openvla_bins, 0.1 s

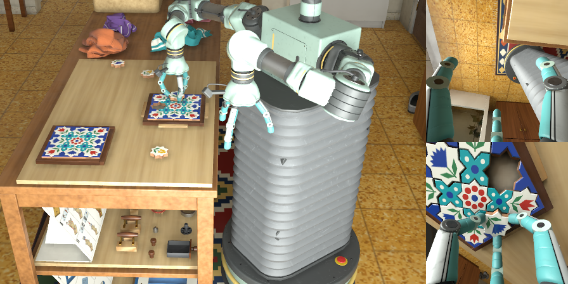R -134 -177 2061, -1 84 54, -37 -50 78, 45, tips 0 -31 147, 26 16 146, -26 16 146. L 73 -34 1523, -1 84 54, -56 -45 69, 142, tips 0 82 147, 71 -41 147, -71 -41 147. Base. Camera 1018, 1 -84 -54

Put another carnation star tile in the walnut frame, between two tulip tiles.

128 128 128 128 128 128 55 128 128 128 128 128 128 128 128 128 128 128 128 128 128 128 255 128 128 128 128 128 128 128 128 128 128 128 128
